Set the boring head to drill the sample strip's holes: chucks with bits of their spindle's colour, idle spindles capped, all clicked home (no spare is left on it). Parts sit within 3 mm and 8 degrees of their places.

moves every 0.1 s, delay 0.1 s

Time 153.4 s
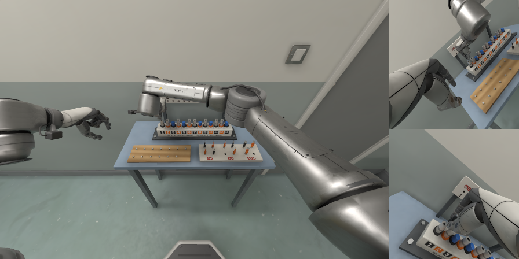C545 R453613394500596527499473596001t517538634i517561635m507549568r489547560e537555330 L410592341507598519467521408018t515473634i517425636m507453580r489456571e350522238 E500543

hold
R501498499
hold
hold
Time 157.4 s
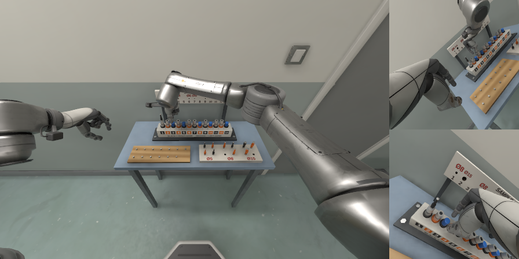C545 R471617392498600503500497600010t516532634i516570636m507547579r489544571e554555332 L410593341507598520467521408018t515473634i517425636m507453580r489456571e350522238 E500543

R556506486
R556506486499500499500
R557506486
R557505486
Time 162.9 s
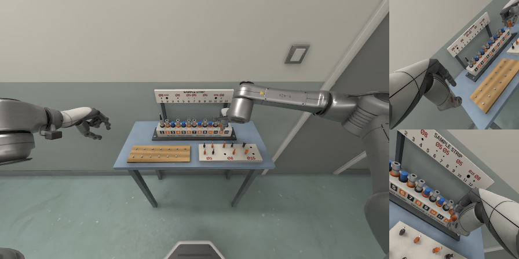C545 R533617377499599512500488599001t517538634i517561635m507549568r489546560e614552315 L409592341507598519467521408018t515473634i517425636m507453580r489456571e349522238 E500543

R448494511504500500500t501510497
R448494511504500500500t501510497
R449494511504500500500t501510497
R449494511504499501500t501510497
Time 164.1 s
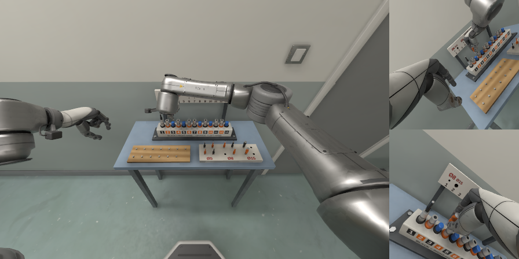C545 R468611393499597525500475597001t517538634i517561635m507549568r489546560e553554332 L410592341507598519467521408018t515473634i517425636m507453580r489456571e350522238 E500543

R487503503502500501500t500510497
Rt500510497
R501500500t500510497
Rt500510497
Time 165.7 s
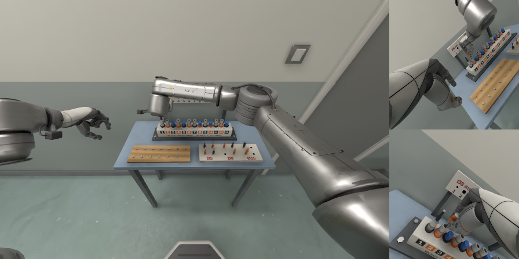C545 R461613395498596528500472596001t517538634i517561635m507549568r489546560e546555332 L410592341507598519467521408018t515473634i517425636m507453580r489456571e350522238 E500543

R501502498t500510497
R501502498t500511497
R501501496t500511497
R501501498496500500500t500511496
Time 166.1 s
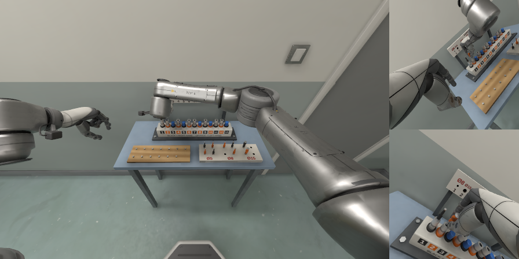C545 R460614394495596528500472596001t516538634i517561635m507549568r489546560e547557332 L410592341507598519467521408018t515473634i517425636m507453580r489456571e350522238 E500543

R502500504488500500500t500511496
R501500506487500500500t500511496
R501499503493500500500t500510497
Rt500510497
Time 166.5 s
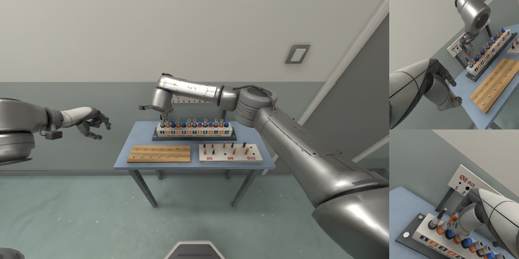C545 R461615395495599515500485599001t517538634i517561635m507549568r489546560e546557332 L410592341507598519467521408018t515473634i517425636m507453580r489456571e350522238 E500543

Rt500510497
Rt500510497
R501501501496500501500t500510497
R501505504490500500500t500511497
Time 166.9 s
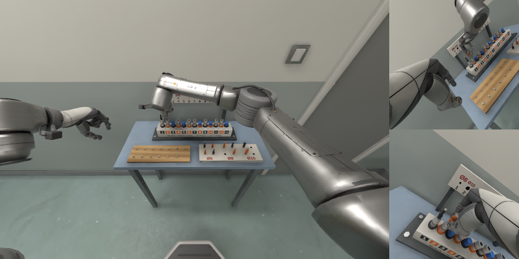C545 R461615395495599515500485599001t517538634i517561635m507549568r489546560e546557332 L410592341507598520467521408018t515473634i517425636m507453580r489456571e350522238 E500543

R501507505489500500500t500511497
R501507502t500511497
R501506499t500505498i501495498
R501503498500500500500t500500499i500501500
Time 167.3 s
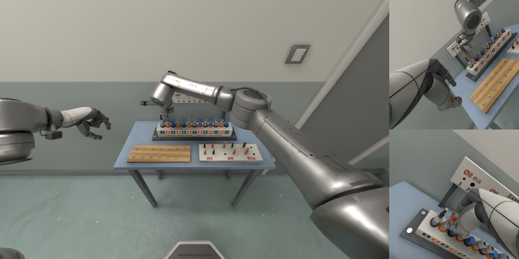C545 R461619397495600503500497600001t516538634i517561635m507549568r489546560e543559331 L410592341507598519467521408018t515473634i517425636m507453580r489456571e350522238 E500543

Rt500499500
R501500499
Rt500499500i500501500
Rt500499500
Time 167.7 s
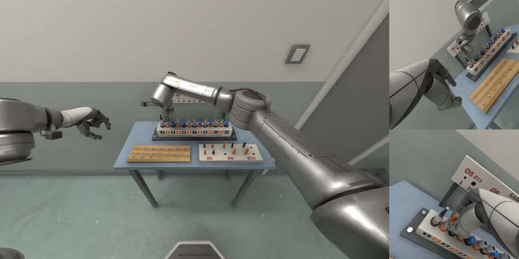C545 R461619397495600502500498600004t516536634i517563636m507549568r489546560e542559331 L410592341507598519467521408018t515473634i517425636m507453580r489456571e350522238 E500543

Rt499495500i499505500m500500501r500500501
Rt499494500i499507500m500501504r500498505
Rt499496500m500499507r500499506
Rt500499500m500496506r500499506
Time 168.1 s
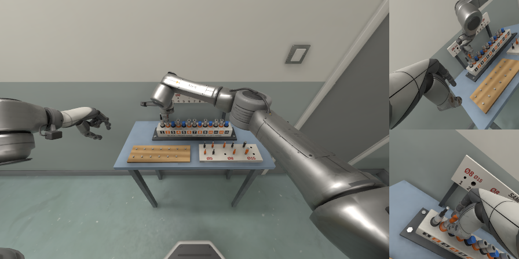C545 R461619397495600502500498600012t515531634i517568635m507549571r489545563e542559331 L410592341507598520467521408018t515473634i517425636m507453580r489456571e350522238 E500543

R503496498m499498506r500499506
R506490497m499500505
R516489493r500499503
R531494488
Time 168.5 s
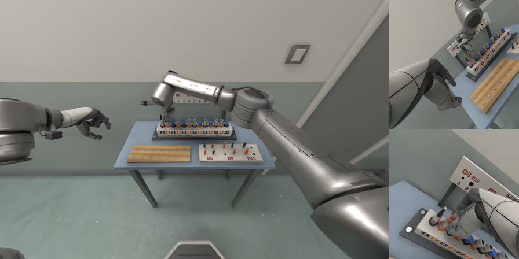C545 R462617396495600503500497600012t515531634i516570636m507547578r489544570e544558331 L410592341507598519467521408018t515473634i517425636m507453580r489456571e350522238 E500543

R543501484m500500501
R548505481499500499500m500500501
R550507480
R550508480499500498500e549505495
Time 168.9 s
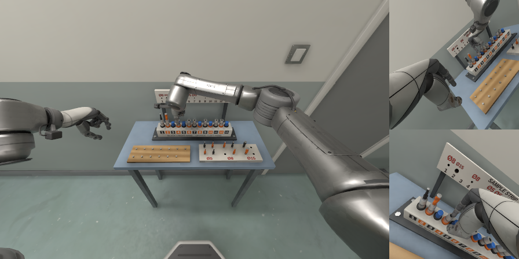C545 R479618389495600503500497600012t515531634i516570636m507547580r489543571e561557332 L410592341507598520467521408018t515473634i517425636m507453580r489456571e350522238 E500543

R550508480e546505493
R549508481e547505490
R550508481499500499500
R550508480499500498500
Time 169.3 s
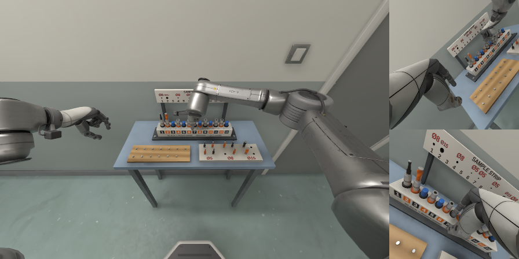C545 R497620383496600503500497600012t515531634i516570636m507547580r489543571e582558329 L410592341507598520467521408018t515473634i517425636m507453580r489456571e350521238 E500543

R550508480
R550508480
R550508481499500499500i500498499
R549508481t500505499i500494498m500500499r500500499
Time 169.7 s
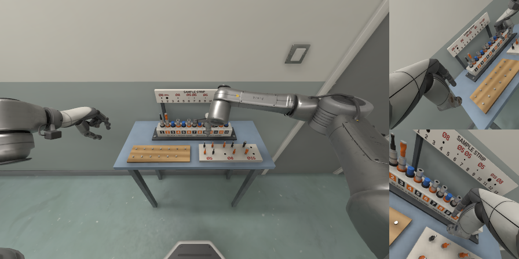C545 R520624374498600503500497600012t515531634i516570636m507547580r489543571e601558322 L410592341507598520467521408018t515473634i517425636m507453580r489456571e350522238 E500543

R545507482499500499500t500500501i500499500m500500501r500500501
R539506484499500499500t500501500i500499500m500500501r500500501
R530504488t500505499i501496499m500500499r500500499
R520503492499500499500t500499500i500501500m500501500r500500499
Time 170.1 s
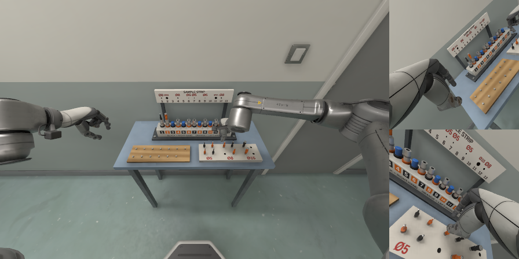C545 R535627368499600503500497600009t516532634i517568635m507547580r489543572e617557312 L409592341507598520467521408018t515473634i517425636m507453580r489456571e349522238 E500543

R511501495t500498501r501500500
Rm500500501r500500501
R501500499t500499500i499501501
hold
hold
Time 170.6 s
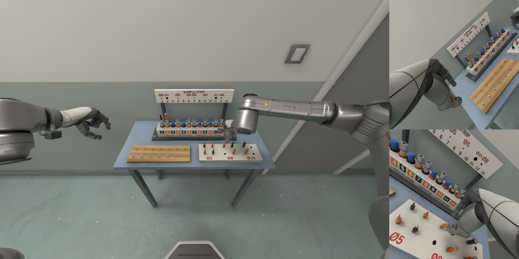C545 R541628365500600502500498600010t515532634i516569635m507547580r489543571e621556309 L409592341507598519467521408018t515473634i517425636m507453580r489456571e350522238 E500543

hold
R501508499
R501517498
R501525498
R501527499t500501500i500497500
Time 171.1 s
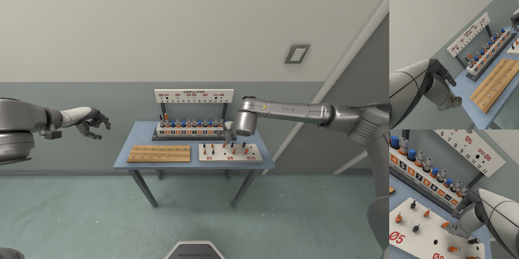C545 R541632365500600501500499600010t516532634i516569636m507547580r489543571e621558309 L410592341507598520467521408018t515473634i517425636m507453580r489456571e350522238 E500543

R500523499t501504500i501494500
R500514499i501494500
R501506499t501504500i501494499
Rt500504500
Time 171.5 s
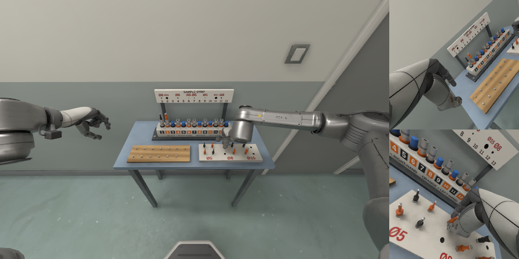C545 R541641365500600501500499600006t516534634i517565636m507547580r489543571e619564309 L409592341507598519467521408018t515473634i517425636m507453580r489456571e349522238 E500543

Ri500499500
Rt500502499i500497499
Rt500506498i501492497m500500498r500500498
Rt501509497i502487496m500500496r500500497
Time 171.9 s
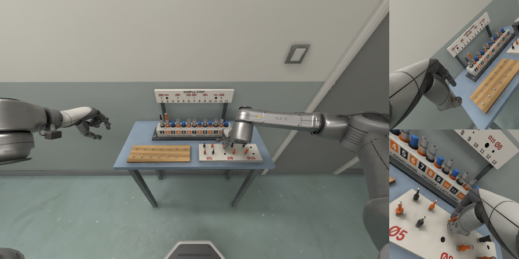C545 R541642365500600502500498600002t516537634i517563636m507547580r489543571e620564309 L409592341507598520467521408018t515473634i517425636m507453580r489456571e349522238 E500543

Rt501510497i502489497r500500497
R501497499t501511497i502490497m500500497r500500497
R501491498t501511497m500500497r500500497
R499482499t500510497m500500497r500500497
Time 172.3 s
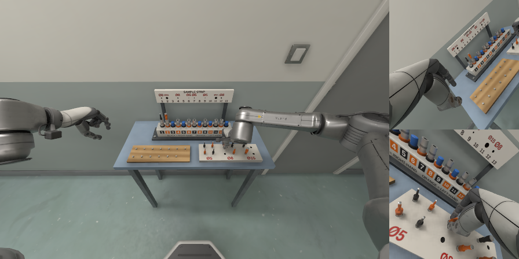C545 R541642365500600502500498600000t516537634i518561635m507547576r489543568e620564309 L409592341507598519467521408018t515473634i517425636m507453580r489456571e349522238 E500543

R492471503501500500500t500510497m500500497r500501497
R482464507502500500500t500510497m500500497r500501497
R469469513504500500500
R458478518505500501500t501510497m500500497r500501497
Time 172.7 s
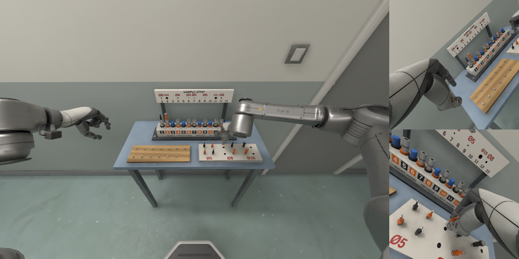C545 R537631367500600503500497600000t516537634i518561636m507547572r489544564e618559312 L409592341507598520467521408018t515473634i517425636m507453580r489456571e349522238 E500543

R452484520506500501500
R452484520506500501500t501510497m500501497r500501498
R453484519506500500500
R453484519506500500500
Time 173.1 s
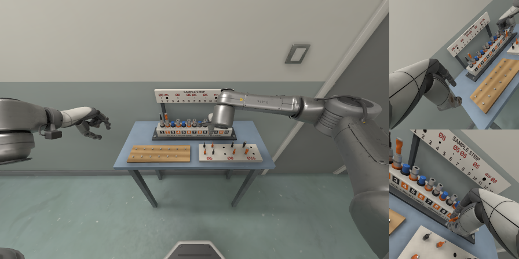C545 R519623376499599510500490599000t516537634i518561636m507548569r489545561e603558321 L410592341507598519467521408018t515473634i517425636m507453580r489456571e350522238 E500543

R453484519507500501500
R452484520507500501500
R453484520507500501500e454500512
R454485519506499501500e455502509
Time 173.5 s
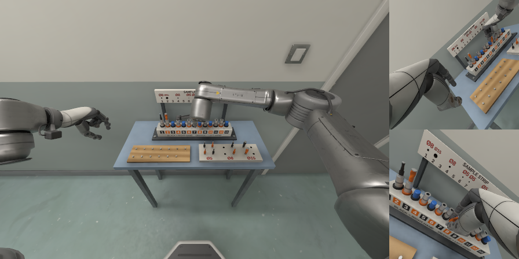C545 R498617385499598519500481598001t516537634i518561636m507548568r489546561e583557329 L410592341507598519467521408018t515473634i517425636m507453580r489456571e350522238 E500543

R459487517506499501500
R466490515505500501500
R477496510504500501500
R487501505503500501500
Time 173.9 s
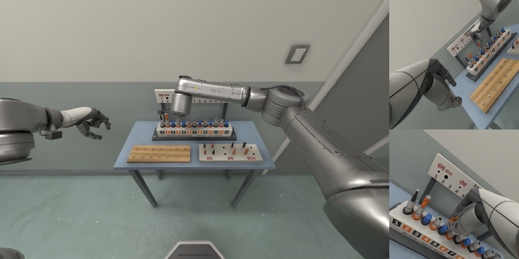C545 R481612393498597525500475597001t516537634i518561636m507548568r489546561e566557332 L410592341507598519467521408018t515473634i517425636m507453580r489456571e350522238 E500543

hold
R500500500
hold
R501499499
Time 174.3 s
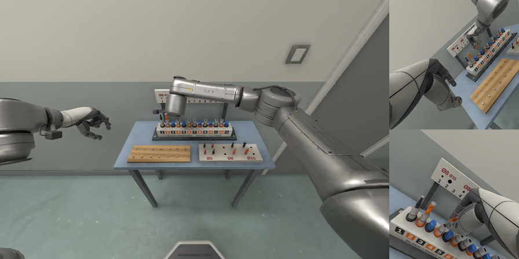C545 R477613395498596528500472596001t516537634i518561636m507548568r489546561e562557332 L410592341507598519467521408018t515473634i517425636m507453580r489456571e350522238 E500543

hold
R500500499500500499500
R499502500500501497500
R499503499
R500502498
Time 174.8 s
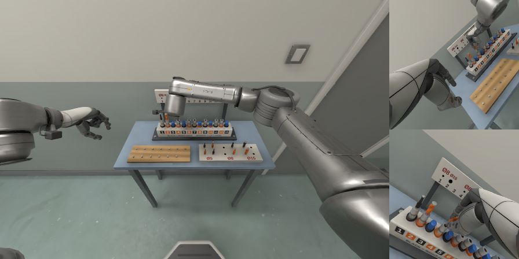C545 R476613395500596527500473596001t516537634i518561636m507548568r489546561e561557332 L410592341507598519467521408018t515473634i517425636m507453580r489456571e350522238 E500543

R501502497
R502501497499500500500
R501501501492500500500
R501500506486500500500
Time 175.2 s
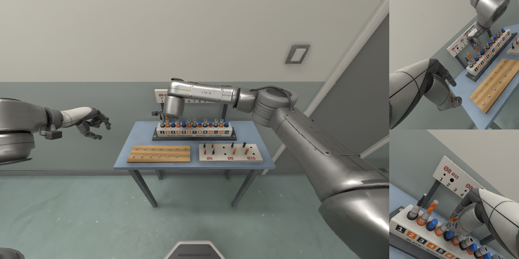C545 R476615394500596527500473596001t516537634i518561635m507548568r489546561e560558332 L410592341507598519467521408018t515473634i517425636m507453580r489456571e350522238 E500543

R500499505489500500500
hold
hold
hold
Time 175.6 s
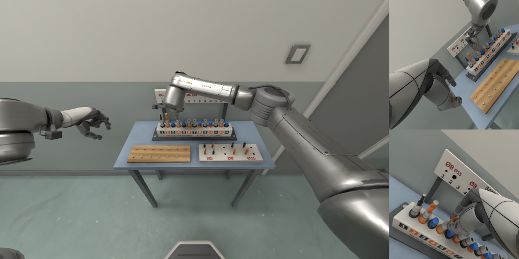C545 R476615396501599513500487599001t516537634i518561635m507548568r489546561e558557332 L410592341507598519467521408018t515473634i517425636m507453580r489456571e350522238 E500543

hold
R501503503493500500500
R501507505488500500500
R501508504490500501500
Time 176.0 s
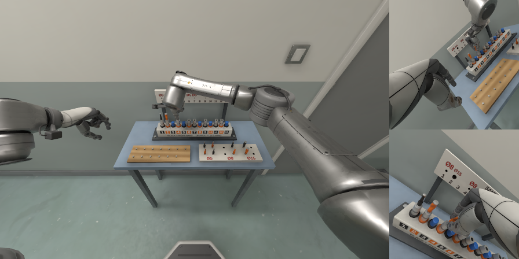C545 R476616396501599510500490599001t516537634i518561635m507548568r489546561e557558333 L410592341507598520467521408018t515473634i517425636m507453580r489456571e350522238 E500543

R502507501t502508498i501492497r500501500
R501504499t500503499i500497499
Rt500499500i500501500r500499500
R501502499r500499500
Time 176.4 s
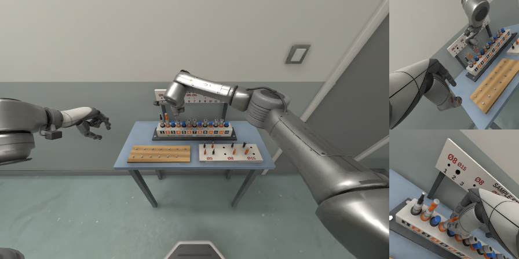C545 R476618397500600501500499600001t516537634i518561635m507548568r489546560e555559332 L410592341507598520467521408018t515473634i517425636m507453580r489456571e350522238 E500543

Rt500499500i500501500
Ri500501500
Rt500497500i500503500
Rt499495500i499507500m500500502r500499503
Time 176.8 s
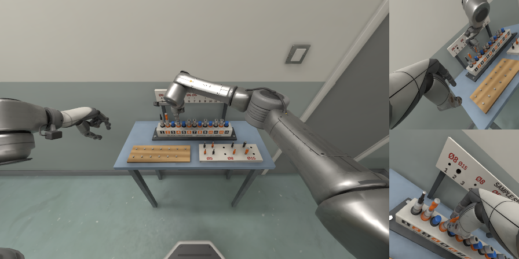C545 R476619397500600501500499600004t516535634i518562635m507548568r489545560e555560332 L410592341507598519467521408018t515473634i517425636m507453580r489456571e350522238 E500543

Rm500497505r500499506
Rt500498500m500499507r500498507
R502498498t500501500m500500504r500499506
R503491497i499500500m500500503r500500505
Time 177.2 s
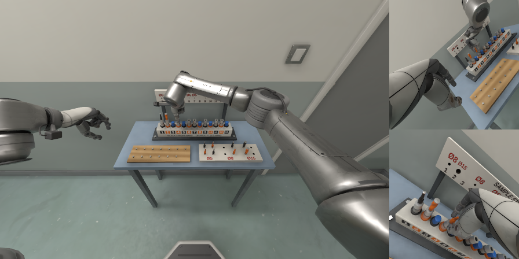C545 R476619397500600501500499600011t515531634i517569636m507546573r489544566e555560332 L410592341507598520467521408018t515473634i517425636m507453580r489456571e350522238 E500543

R507486493i499500500m500500502r500500503
R518489480500498500500m500500502
R529497468500496500500m500500502e541504498
R536506461500495500500m500500502
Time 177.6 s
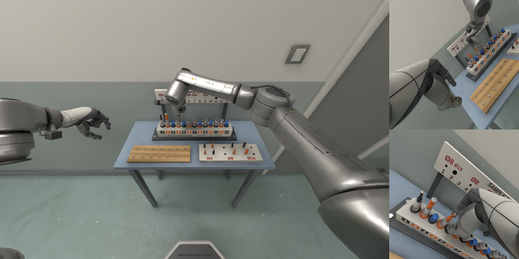C545 R479616393500600502499498600010t515532634i516569636m507546576r489543571e561557332 L410592341507598519467521408018t515473634i517425636m507453580r489456571e350522238 E500543

R537512459500495500500m500500502
R537515458499495500500m500500502
R536515458499495499500m499500502
R537515458499495499500m499501502
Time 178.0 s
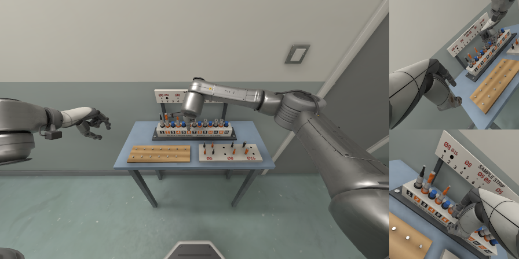C545 R494620377499600503492497600010t515532634i516569636m507546578r489543571e581560329 L410592341507598520467521408018t515473634i517425636m507453580r489456571e350522238 E500543

R536515459499495500500
R533514463498496500500
R528512469498497500500
R520508478499498500500
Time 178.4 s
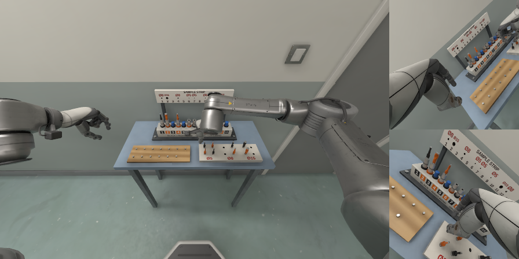C545 R508626361499600503485497599010t515532634i516569636m506547580r489543571e598562323 L410592341507598520467521408018t515473634i517425636m507453580r489456571e350522238 E500543

R513505486499498499500
R506502492
hold
R501500499500500500500
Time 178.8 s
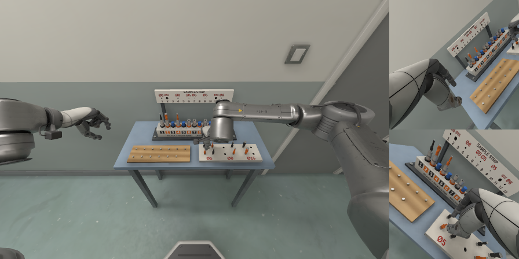C545 R514628354500600502482498598010t515532634i516569636m506547580r489543571e604563320 L410592341507598520467521408018t515473634i517425636m507453580r489456571e350522238 E500543

hold
hold
R501508499
R502517499e500514498
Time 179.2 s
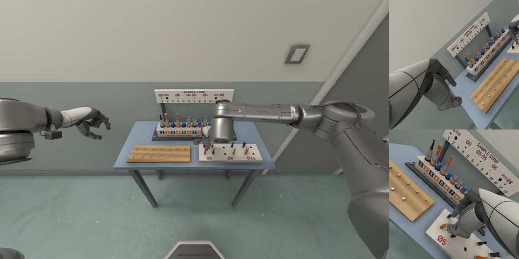C545 R514629354500600502482498598010t515532634i516569636m506547580r489543571e605563320 L410592341507598519467521408018t515473634i517425636m507453580r489456571e350522238 E500543

R502525499e499520497
R501527499t500501500i500498500
R501522499t501505500i501494500
R501514498
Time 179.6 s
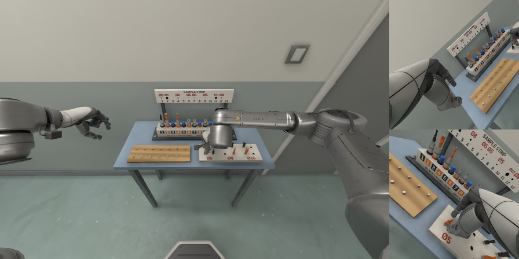C545 R514638354500600502482498598010t516532634i516569636m506547580r489543571e604569319 L410592341507598519467521408018t515473634i517425636m507453580r489456571e350522238 E500543

Rt501504500i501494500
R501501499t501504500i500496500
Rt500502500i500499500
Rt500504499i500495498m500500499
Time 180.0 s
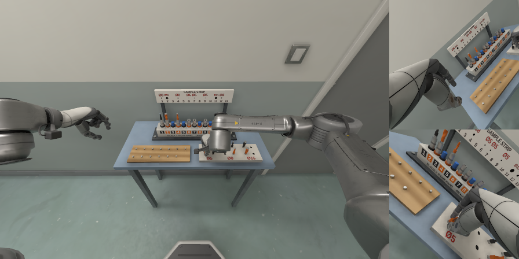C545 R514642354500600502482498598002t516537634i517563636m506547580r489543571e604571319 L410592341507598520467521408018t515473634i517425636m507453580r489456571e350522238 E500543

Rt500507497i501491496m500500497r500500497
Rt501510497i502488496
Rt501511497i502490497m500500497r500500497
R501495499t501511497m500500497r500500497
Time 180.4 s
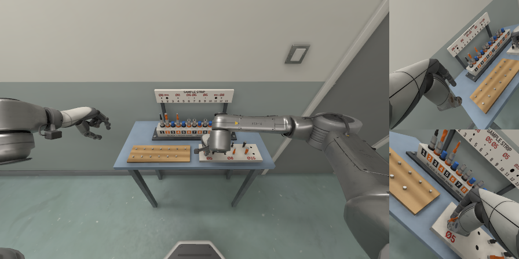C545 R514642354500600502482498598001t516537634i517561635m506547578r489543569e604572319 L410592341507598519467521408018t515473634i517425636m507453580r489456571e350522238 E500543

R501487499t501511497m500500497r500500497
R498476503501501501500t500510497m500500497r500500497
R494465510502502501500t500510497i501489496m500500497r500501497
R489462520504503500500t500510497m500500497r500501497
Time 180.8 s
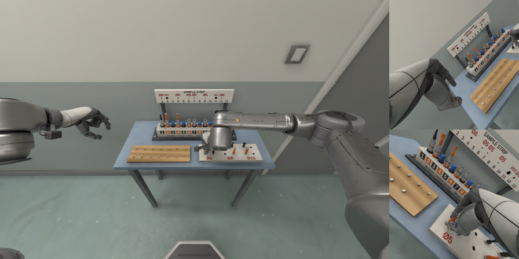C545 R514637355499600502483497599000t517538634i518561636m506548575r489543565e604569319 L410592341507598519467521408018t515473634i517425636m507453580r489456571e350522238 E500543

R483468532506504501500t500510496m500500497r500501497
R478475540508505501500t501510496i502490496m500500497r500501498
R477477543508505501500t501510497m500500497
R478477542509505501500t501511497m500500497r500502499
